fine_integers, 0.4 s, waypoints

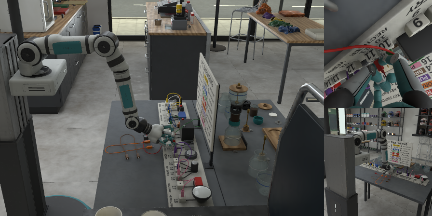R 734 -62 52, 85 1 -53, 53 -1 85, 38, tips 0 28 100, 11 0 141, 16 21 108, -16 21 108, -12 2 142. Base. Camera 561 -1636 1022, 6 90 -44, 100 -6 2
73361,-6239,5195,16157,16097,9002,3842,0,2828,9963,1120,47,14121,1565,2143,10826,-1617,2139,10829,-1240,155,14160,0,0,0

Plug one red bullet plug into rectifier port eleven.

73349,-6439,4795,14595,18157,10011,3838,0,2836,10045,41,-191,13571,1569,2172,10869,-1635,2187,10890,-39,-193,13565,-12,21,3
